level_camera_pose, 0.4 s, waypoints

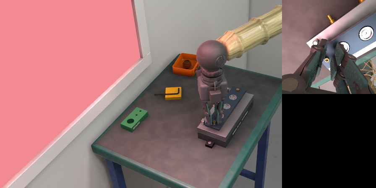R 118 855 919, 0 100 0, 100 0 7, 18. Camera 1746, -8 62 78, 99 13 0
R529714480500600500600500507018

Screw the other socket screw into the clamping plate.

R527714478500600500561500579018
